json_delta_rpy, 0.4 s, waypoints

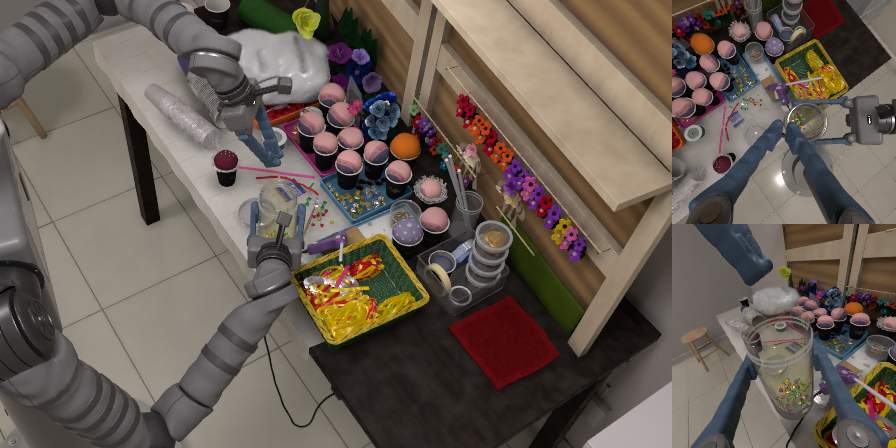R 547 38 946, 37 87 -31, 92 -39 0, 77. L 552 88 1057, 35 -23 -91, -56 -83 0, 4. Camera 182 -908 2234, 28 54 -79, 92 -38 7

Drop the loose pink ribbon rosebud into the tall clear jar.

{"right": {"position": {"x": -0.1, "y": 0.0, "z": 0.1}, "rotation": {"roll": 0.0, "pitch": -0.1, "yaw": -0.1}, "grip": 0.55}, "left": {"position": {"x": -5.7, "y": -54.9, "z": -33.4}, "rotation": {"roll": -0.3, "pitch": -0.4, "yaw": 3.8}, "grip": 0.02}}
